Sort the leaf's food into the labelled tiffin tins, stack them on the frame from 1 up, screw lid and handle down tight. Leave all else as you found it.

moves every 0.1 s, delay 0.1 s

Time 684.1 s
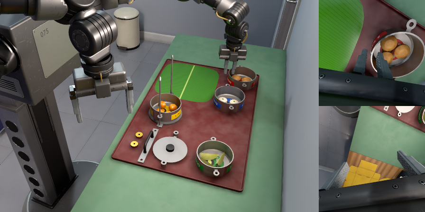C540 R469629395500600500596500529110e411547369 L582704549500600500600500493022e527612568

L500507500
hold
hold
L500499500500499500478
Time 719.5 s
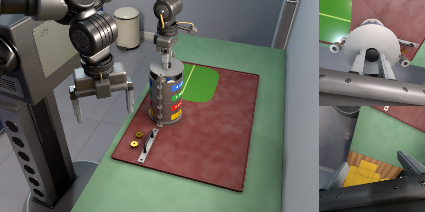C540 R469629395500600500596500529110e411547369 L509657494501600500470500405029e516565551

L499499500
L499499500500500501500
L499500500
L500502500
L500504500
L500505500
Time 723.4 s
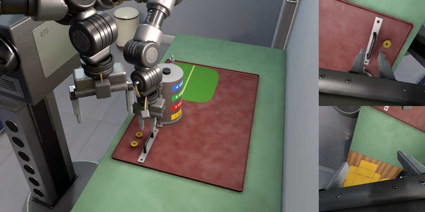C540 R469629395500600500596500529110e411547369 L492694447500600500404500529029e508586494

L500508501
hold
L500500500
hold
hold
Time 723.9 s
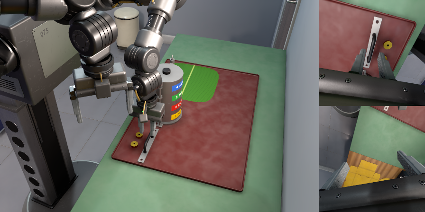C540 R469629395500600500596500529110e411547369 L492696448500600500405500531029e509588494

L500508500
L500517500
L500524500501500500500
L500526500
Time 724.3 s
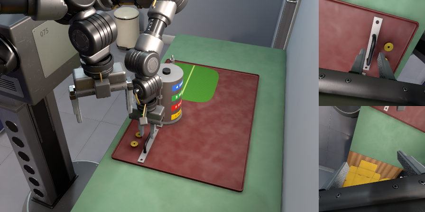C540 R469629395500600500596500529110e411547369 L492702448500600500405500531029e509593492

L500522500e504524497
L500515500e505519501
L500507501e504511502
hold
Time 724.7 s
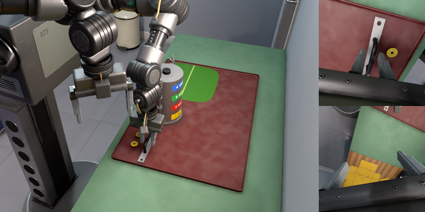C540 R469629395500600500596500529110e411547369 L492709448500600500405500531029e510600492

hold
L500500500500500500471
hold
hold
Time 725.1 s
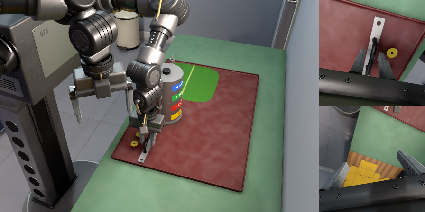C540 R469629395500600500596500529110e412546369 L492709447500600500405500531018e511600492

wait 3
L500500500
hold
hold
L500490500
L500477500
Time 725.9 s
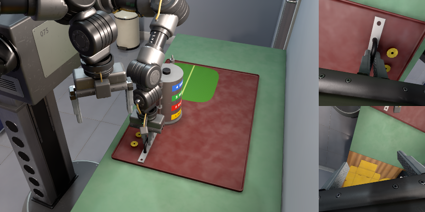C540 R469629395500600500596500529110e412546369 L492709448500600500405500531009e511599492

L499463501
L498453502
L497446504
L496444506
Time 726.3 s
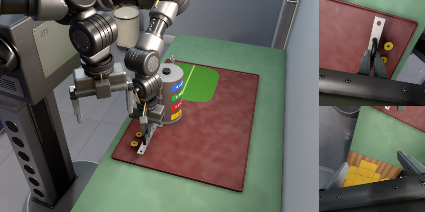C540 R469629395500600500596500529110e412546369 L492693448500600500405500531009e510586497

L494444508e491456518
L492445511
L489446516
L486449520
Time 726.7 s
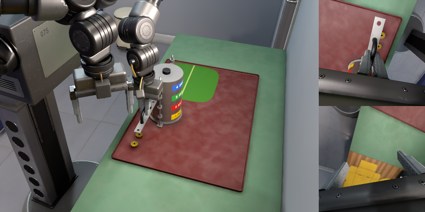C540 R469629395500600500596500529110e412547369 L489670452500600500405500531009e506569505

L485452526
L486456532
L495461539e495471544
L508468543e498477550
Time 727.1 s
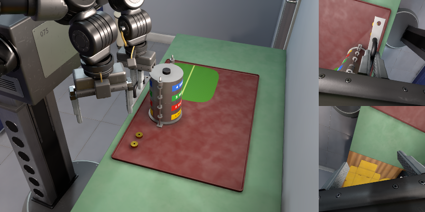C540 R469629395500600500596500529110e412547369 L484651463500600500405500531009e504556520

L523478543
L535489542
L543497539
L544503536
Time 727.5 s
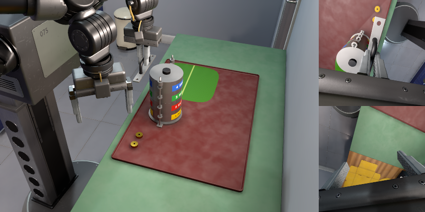C540 R469629395500600500596500529110e411547369 L494643480500600500405500531009e507553541

L536507528
L527510521e506508520
L515511511
L505509504
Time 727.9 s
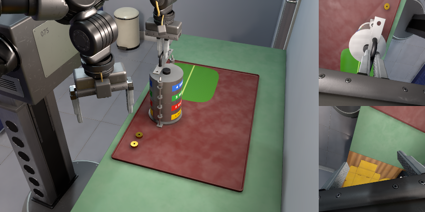C540 R469629395500600500596500529110e411547369 L508646491499600500405499531009e510557551

L500506500
hold
hold
hold
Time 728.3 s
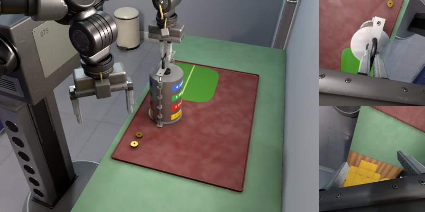C540 R469629395500600500596500529110e411547369 L508648491500600500405500531009e511558550

L500503500501499500500
L500507499
L500509499
L500508500
L500505500
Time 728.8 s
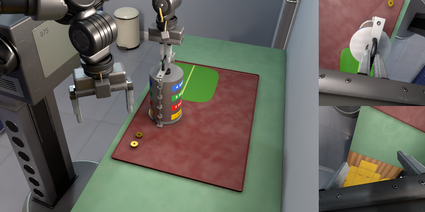C540 R469629395500600500596500529110e411547369 L508651491500600501405499530009e512560549

L500502501
hold
hold
hold
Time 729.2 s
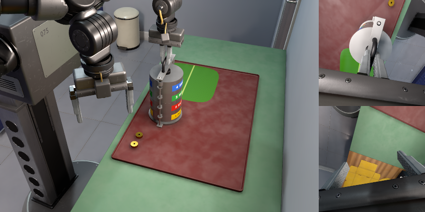C540 R469629395500600500596500529110e411547369 L508652491500600501405500530009e512560549

L500499499500500501500
hold
L500501500
L500503500
L500504500
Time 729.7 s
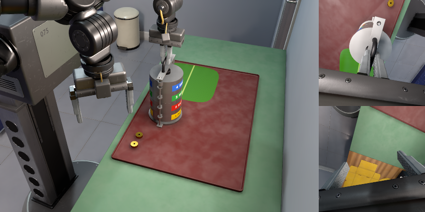C540 R469629395500600500596500529110e411547369 L508652491499600501405499530009e513561548

L500505500
hold
hold
hold
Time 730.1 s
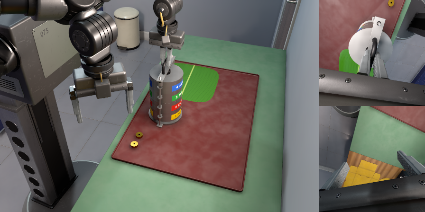C540 R469629395500600500596500529110e411547369 L508654491499600501405499530009e513562548

L500501500
L500503500500500500513
L500503500
hold
hold
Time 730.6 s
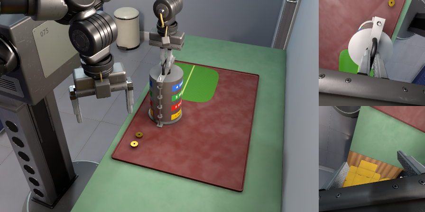C540 R469629395500600500596500529110e411547369 L508655491499600501405499530021e514562548

hold
hold
L500490500
L499480500500498500500
L494474499500491500500
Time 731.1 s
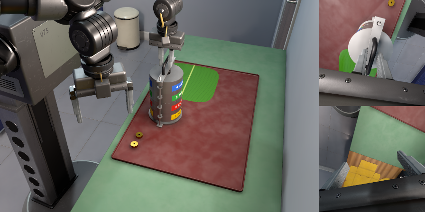C540 R469629395500600500596500529110e411547369 L508652491499600501405499530022e512560549

L488475499500481500517
L482482499501469499500e489486501
L477489499501460499500e491489498
L474494498501455499500e494493496
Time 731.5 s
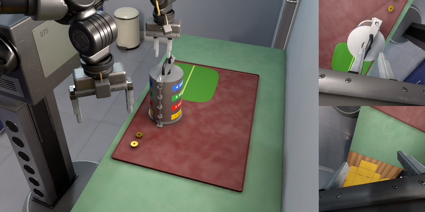C540 R469629395500600500596500529110e411547369 L503643490499600501400499498039e508555549

L473497497500454500500e496495495
L474501497500453500500
L476503496500452500500
L478507494500453499500
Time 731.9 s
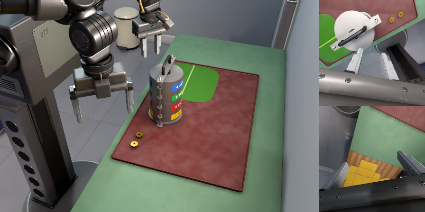C540 R469629395500600500596500529110e411547369 L492643489499600501422500438039e507553546

L481510492500453499500e499500482
L484514489500453500500e500502479
L487517487500453500500e502505476
L490521484500453500500e505510471
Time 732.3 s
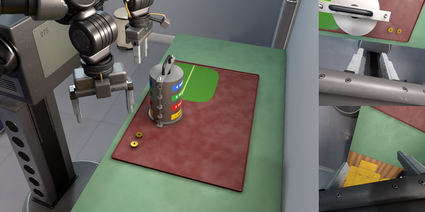C540 R469629395500600500596500529110e411547369 L485647485500600501477501403039e507554538

L494524482500453500500e506514469
L497529479500453500500e507519466
L499533477500453500500e507523465
L501537475500454500500e508527464
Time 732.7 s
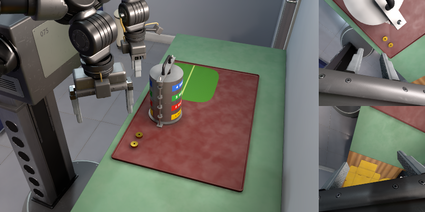C540 R469629395500600500596500529110e411547369 L482658478500600501541501409039e510561524

L502540474500454499500
L503545475500456499500
L502550476499458499500
L502553481499465500500
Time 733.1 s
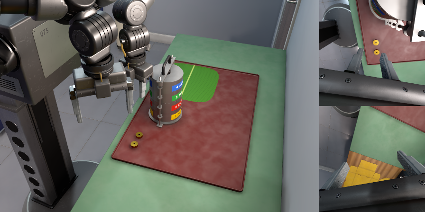C540 R469629395500600500596500529110e411546369 L483676467500600501588501452039e513577509

L502552485499473500500e506543477
L502547491500482500500
L501539495500490499500
L500528498
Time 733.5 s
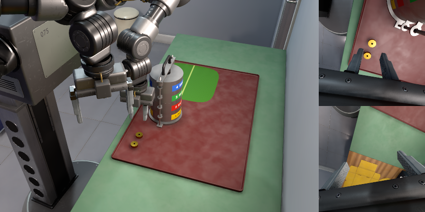C540 R469629395500600500596500529110e411547369 L484696462499600501599501485039e515593501

L500517500499499499500
L500507500
hold
hold
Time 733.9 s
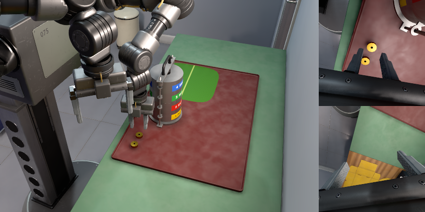C540 R469629395500600500596500529110e411547369 L484702461500600500599500487039e515597500

L500500501
hold
hold
L500507500
L499515500
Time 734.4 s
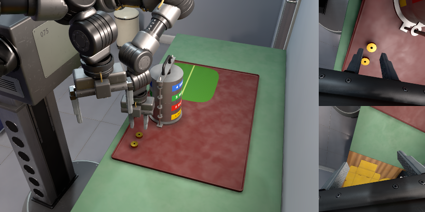C540 R469629395500600500596500529110e411547369 L484703461500600500599500487039e515598500

L499522500500500501500
L500523499
L500520500
L500514500
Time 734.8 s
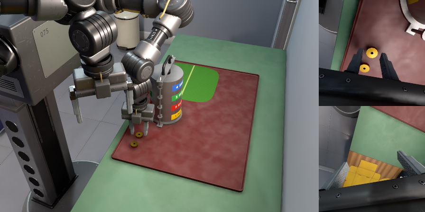C540 R469629395500600500596500529110e411547369 L484712461499600500599501487039e516606499

hold
hold
L500500500
L500500500500500500461
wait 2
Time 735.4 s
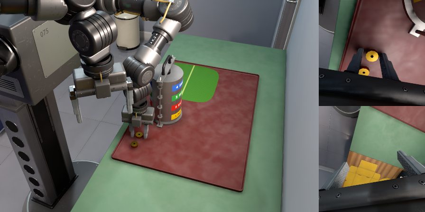C540 R469629395500600500596500529110e411547369 L484714461499600500599501487039e516608498

hold
hold
hold
hold
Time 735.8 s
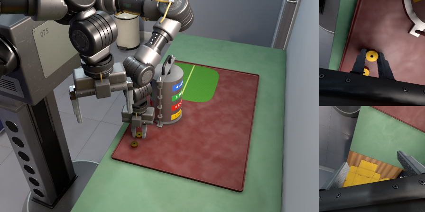C540 R469629395500600500596500529110e411547369 L484714461499600500599501487025e516608498

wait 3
L500490500e498488499
L500477500
L500462501
L500453501
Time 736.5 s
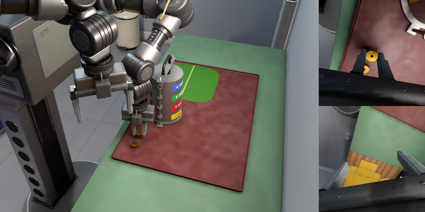C540 R469629395500600500596500529110e411547369 L484708461500600500599500487025e516600500

L501446502
L501442502e493452515
L502442503e491451518
L502442504
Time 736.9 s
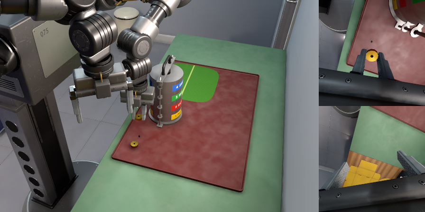C540 R469629395500600500596500529110e412546369 L484685462500600500599500487025e513581506

L503442507
L505443510
L509444514
L513447520501499500500e489464539
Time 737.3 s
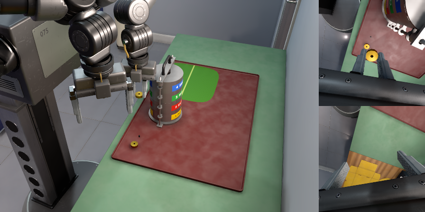C540 R469629395500600500596500529110e412547369 L486662465500600500599500487025e510565518

L517455528501495500500
L522463536500491500500
L524475540500487500500
L525485540500483500500
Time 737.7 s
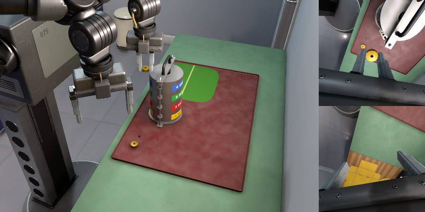C540 R469629395500600500596500529110e411547369 L493644477500600500600500495025e509556538

L524491538501481500500e501498541
L521495535501480500500e500500537
L519498531501480499500e500503533
L518499530500480499500e500506531
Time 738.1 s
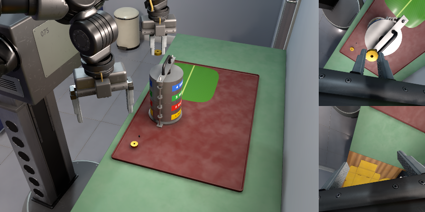C540 R469629395500600500596500529110e411547369 L503641492499600500598501522025e509557555

L518501529500481500500e498503529
L517502528500481500500e493497526
L516503526500481500500e493499523
L514503524500480499500
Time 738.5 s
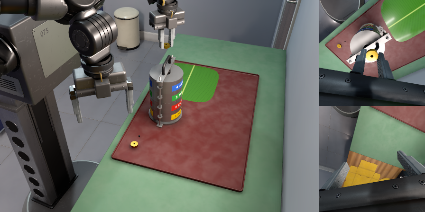C540 R469629395500600500596500529110e411547369 L510642504500600500588500548025e507557566

L511506519501481499500
L509508515501483500500
L505509508500488500500
L502508503500494500500
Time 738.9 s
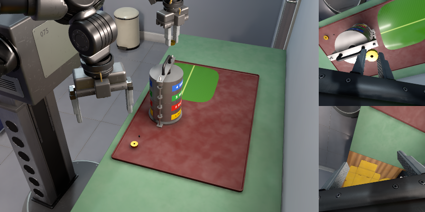C540 R469629395500600500596500529110e411547369 L515644511500600500573500569025e508560572

L500505500500498500500
hold
hold
L500500500
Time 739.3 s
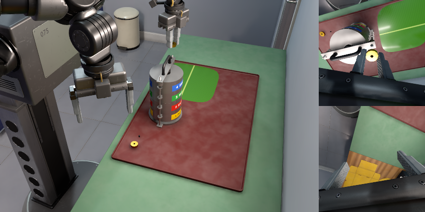C540 R469629395500600500596500529110e411547369 L515646512500600500570500571025e509561572

hold
L500503500500497500500
L500507500500492500500
L500512501500488500500
L500515501500486500500
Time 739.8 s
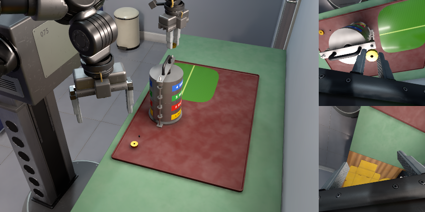C540 R469629395500600500596500529110e411547369 L515648512500600500565500576025e510563572

L500514500500488500500
L499512500500493500500
L500510500500497499500
L499510500e502502498
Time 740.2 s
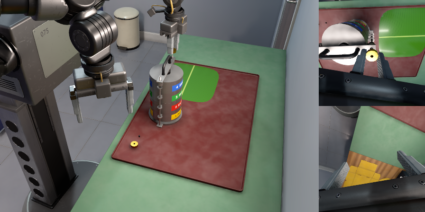C540 R469629395500600500596500529110e411547369 L515654512500600500554500584025e512566571

L500509500
L500509500
L500507500
hold
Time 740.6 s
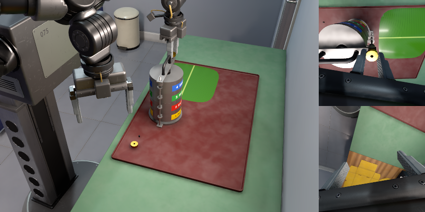C540 R469629395500600500596500529110e411547369 L515657512501600500553499585025e513567570

hold
L500502500500525501500
L500502500500550501500
L500502500500563500500e500499499
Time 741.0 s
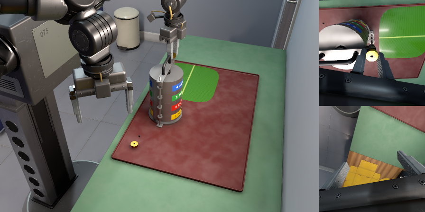C540 R469629395500600500596500529110e411547369 L515658512500600500571500571025e514568570

L500502500500563500500
L500502500500564500500
L500502500500564500500e499499499
L500502500500564500500
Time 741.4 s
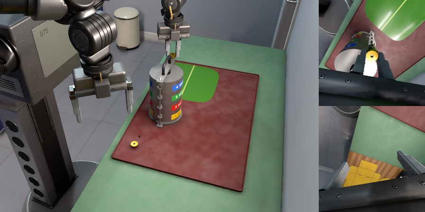C540 R469629395500600500596500529110e412547369 L515658512500600500600500491025e513567570

L500502501501565500500
L500502501501564500500e500500499
L500502501500564500500
L500502500500565500500
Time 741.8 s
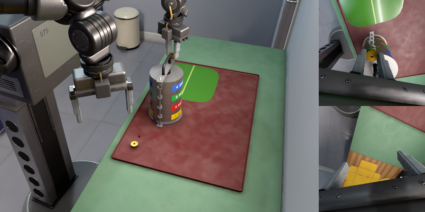C540 R469629395500600500596500529110e411547369 L515658512500600500555500416025e513567570

L500502500500565500500e500499498
L500502500500565500500
L500502500501565500500
L500502500501564500500e500499499
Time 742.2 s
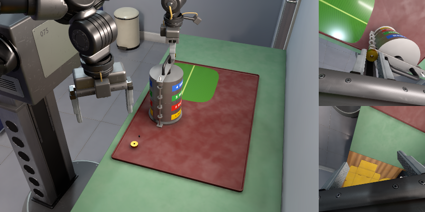C540 R469629395500600500596500529110e411547369 L515658512501600500468500405025e513567570

L500502500500563500500
L500502500500564501500e499499500
L500502500500565501500
L500502500500565500500
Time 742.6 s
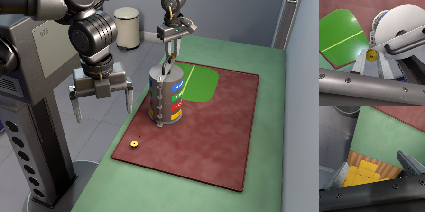C540 R469629395500600500596500529110e411547369 L515658512500600500406500465025e513566570

L500502500500564500500e500499499
L500502500500564500500
L500502500500564500500
L500502500501565501500e500499499
